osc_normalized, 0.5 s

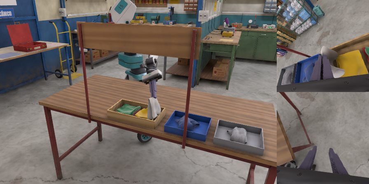R 468 -297 895, 21 6 -98, 2 -100 -6, 44. L 418 945 969, 36 68 -64, 48 -72 -50, 4. Base. Camera 1156 1944 1523, -49 -78 -39, -85 53 0

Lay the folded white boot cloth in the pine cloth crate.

[0.000, 0.000, 0.000, 0.000, 0.000, 0.000, 0.31, 0.043, -0.055, -0.178, -0.002, 0.029, 0.017, 0.92, 0.000, 0.000, 0.000]
